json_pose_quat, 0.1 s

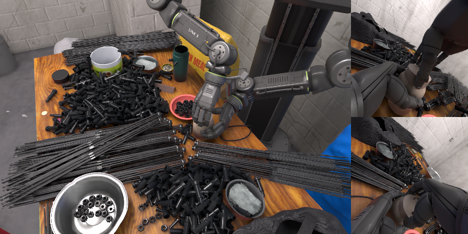R 356 -185 92, 0 0 -100, 100 -9 0, 48, tips -1 8 102, 21 65 105, 5 73 105, -11 71 102, -23 71 92. L 356 -201 50, 45 -82 -34, -88 -48 0, 59, tips 15 -4 104, 18 -75 105, 4 -77 106, -10 -77 102, -22 -75 92. Camera 872 -88 703, -60 -24 -76, -38 92 1
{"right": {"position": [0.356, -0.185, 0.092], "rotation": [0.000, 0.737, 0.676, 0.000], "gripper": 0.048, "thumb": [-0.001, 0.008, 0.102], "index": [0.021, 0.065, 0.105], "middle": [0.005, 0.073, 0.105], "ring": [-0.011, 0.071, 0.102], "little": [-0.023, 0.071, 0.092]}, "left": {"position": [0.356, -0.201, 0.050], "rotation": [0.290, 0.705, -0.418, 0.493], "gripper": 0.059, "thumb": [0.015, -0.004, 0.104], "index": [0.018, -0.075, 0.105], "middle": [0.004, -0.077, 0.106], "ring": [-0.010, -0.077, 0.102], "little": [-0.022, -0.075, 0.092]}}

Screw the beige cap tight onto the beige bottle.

{"right": {"position": [0.356, -0.186, 0.091], "rotation": [0.001, 0.742, 0.670, -0.003], "gripper": 0.054, "thumb": [0.003, 0.004, 0.102], "index": [0.020, 0.071, 0.105], "middle": [0.004, 0.078, 0.105], "ring": [-0.011, 0.075, 0.102], "little": [-0.023, 0.076, 0.091]}, "left": {"position": [0.357, -0.199, 0.050], "rotation": [0.287, 0.710, -0.409, 0.496], "gripper": 0.044, "thumb": [0.020, -0.053, 0.089], "index": [0.016, -0.048, 0.102], "middle": [0.003, -0.061, 0.104], "ring": [-0.009, -0.069, 0.102], "little": [-0.023, -0.076, 0.091]}}
